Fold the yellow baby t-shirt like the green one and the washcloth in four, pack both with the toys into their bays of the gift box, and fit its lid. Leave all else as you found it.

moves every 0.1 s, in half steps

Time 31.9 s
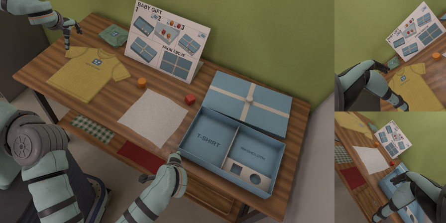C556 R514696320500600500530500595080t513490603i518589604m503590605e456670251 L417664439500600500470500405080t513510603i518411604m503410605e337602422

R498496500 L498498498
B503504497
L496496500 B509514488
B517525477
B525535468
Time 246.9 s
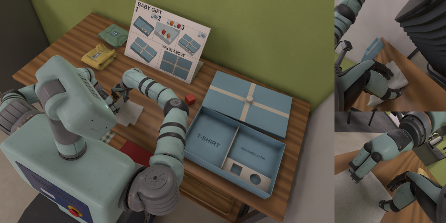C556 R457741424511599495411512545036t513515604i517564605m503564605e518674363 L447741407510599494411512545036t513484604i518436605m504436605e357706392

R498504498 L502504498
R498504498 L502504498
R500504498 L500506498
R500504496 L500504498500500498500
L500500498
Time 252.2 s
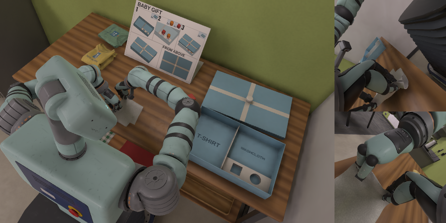C556 R463731422507600498411507545000t513531605i517542606m502542605e528669361 L454731403505600498411506545001t511472605i517460605m503459605e363701399

R525446485504500508500 L525448485502500506500
R529448482502500506500 L529448484502500506500
R531450480502500506500e539474484 L531450482504500506500e540480532
R533454482 L531454482
R531456488500498502500 L533456486
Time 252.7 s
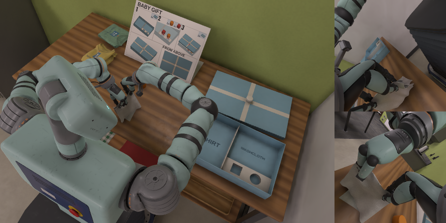C556 R470718418501600500411501545000t513531605i517542606m502542605e540662356 L462718399500600500410500545001t511472605i517460605m503459605e373694409

R530458494500496502500 L535456492500498500500
R534458502500494500500 L540458502500494500500
R537460510498490500500 L546460509500490500500
R541464514498488500500 L547464511500488500500
R543466514500488500500 L547466513500488500500
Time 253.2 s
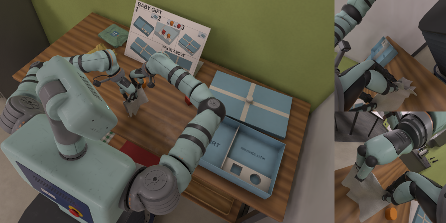C556 R480707419500600500407500538000t513531605i517542606m503542605e544659353 L473708401499600500408499539001t511472605i517460605m503459605e385687416

R541470514500488500500 L549470513500488498500
R541476514500488500500 L549476511500488498500
R543480512500488500500 L550480509502488498500
R545482511500490498500 L552482509502488500500
R543484510500490498500 L550484509500488500500e552496501
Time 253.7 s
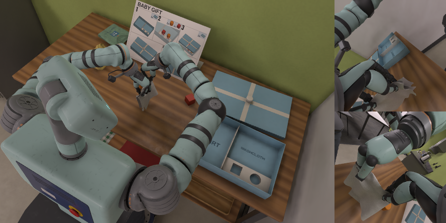C556 R492701424500600500404500527000t513531605i517542606m503542605e544658353 L487702404499600500404499528001t510472605i517460605m503459605e398683419

R539488510500490500500 L548488507500490498500
R534490508502490500500 L540490506502492498500
R528494506502492498500 L532492506502492498500
R522496503500496498500 L526496501500494498500
R514494503500496500500 L518496501500496500500
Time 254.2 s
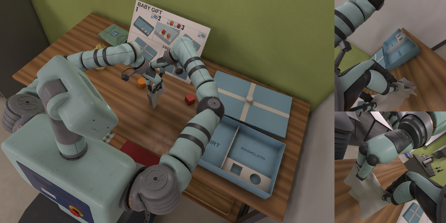C556 R502700427500600500402500519000t513531605i517542606m503542605e543658354 L498700407500600499402500520001t510472605i517460605m503459605e408682418

R508496500500498500500 L508496500
hold
hold
hold
hold
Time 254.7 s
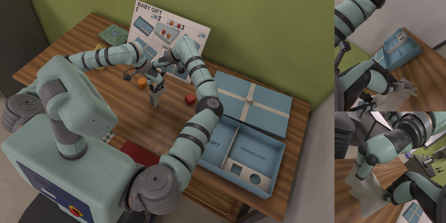C556 R503700427500600500402500519000t513531605i517542606m503542605e542658355 L499700407500600500402500519001t510472605i517460605m503459605e409681418

hold
L498498498
hold
hold
L498496498
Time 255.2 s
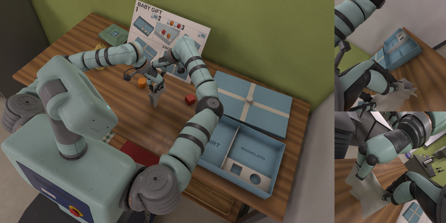C556 R503700427500600500402500519000t513531605i517542606m503542605e542658355 L499700407500600500402500519001t510472605i517460605m503459605e409681418

hold
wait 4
B501497498
B503487490
B506474481
B509462472
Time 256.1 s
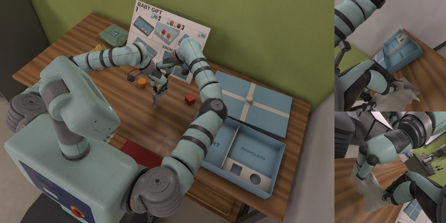C556 R510699424501600500402501522000t513531605i517542606m503542605e550658350 L506700404500600499403501522001t510472605i517460605m503459605e419681418

L514498493502498502500 B511452464
B512446459
B513443457
L492496498 B513442457
B512446460
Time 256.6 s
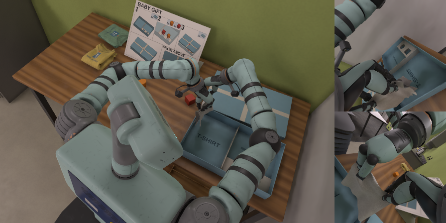C556 R559700402500600500407500536000t513531605i517542606m503542605e585658323 L552700383499600500407499536001t511472605i517460605m503459605e465681410

B510454466
B508464473
B506476482
B503489492
R488496505
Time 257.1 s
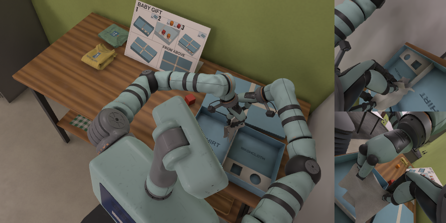C556 R585700385500600500410499544000t513531605i517542606m503542605e602658306 L576700367499600501410499544001t511472605i517460605m503459605e491681403

hold
hold
hold
hold
hold
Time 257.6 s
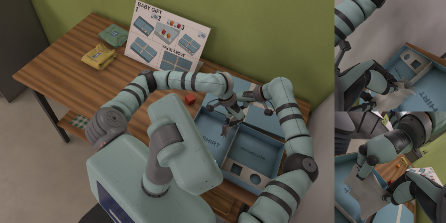C556 R584700386500600500410500544000t513531605i517542606m503542605e603658306 L575700368499600500410499544001t511472605i517460605m503459605e491681403

hold
hold
hold
hold
hold
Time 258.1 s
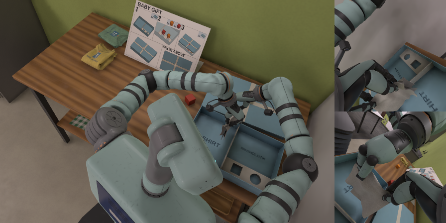C556 R583700386500600500410500544000t513531605i517542606m503542605e602658306 L575700368500600500410500544001t511472605i517460605m503459605e491681403

hold
hold
hold
hold
hold
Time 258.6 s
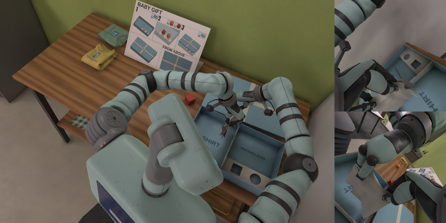C556 R584700386500600500410500544000t513531605i517542606m503542605e602658306 L575700368500600500410500544001t511472605i517460605m503459605e491681403

hold
hold
hold
hold
R498502496 L498500498
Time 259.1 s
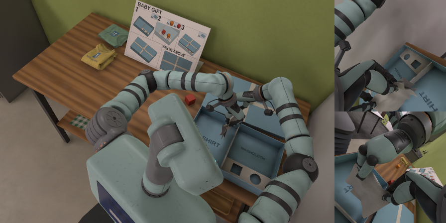C556 R584700386500600500410500544000t513531605i517542606m503542605e602658306 L575700368500600500410500544001t511472605i517460605m503459605e491681403

R498506496 L500506496
R500510494 L500510494
R502514494 L500512494
R502516494 L502516494
R502518492 L504520492
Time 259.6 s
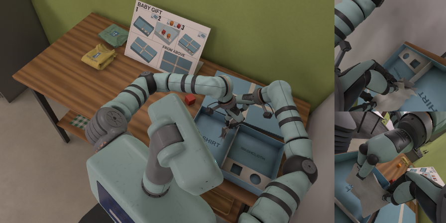C556 R584704386500600500410500544000t513531605i517542606m503542605e603661305 L575704367499600500410499544001t511472605i517460605m503459605e491684402

R507522490500502500500 L505522490500502498500
R509524488 L507522490
R509524488 L511524491
R511524489 L513524489
R517522487502500500500 L515522487502500500500
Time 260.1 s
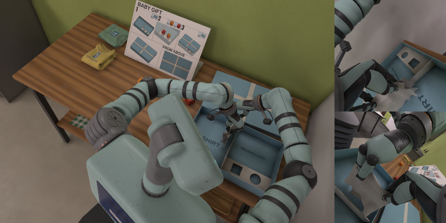C556 R587711383500600500411500545000t513531605i517542606m503542605e605665303 L578711365500600500411500545001t511472605i517460605m503459605e492688400

R521520483 L519520485
R523518481502500502500 L523518483504500502500
R525518481504500502500 L525518481
R525516483504500502500 L525516481504500502500
R523516483504500502500 L525516483504500502500
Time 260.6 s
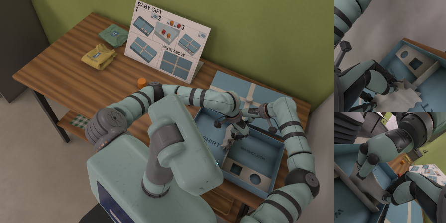C556 R594717379498600503411497545000t513531605i517542606m503542605e607670298 L585717361498600503411497545001t511472605i517460605m503459605e499690395

R525516483504500502500 L525516483504500502500
R525516481504500502500 L525514483504498502500
R525514481504500502500 L525514483506498500500
R525514483504500502500 L525514483506500500500
R525514483504500502500 L525514483504502502500
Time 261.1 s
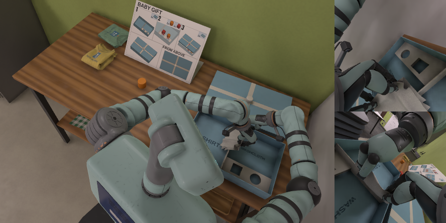C556 R601722375496600507411493545000t513531605i517542606m503542605e609674294 L592722357495600507411493545001t511472605i517460605m503459605e507690389

R523516483504502502500e505508490 L523514483504500502500
R523516483504502500500 L523516485504500500500
R523516483504500500500 L523516485504500500500
R521518485504500500500 L521516483504500500500
R521520485504500500500 L521518485504500500500
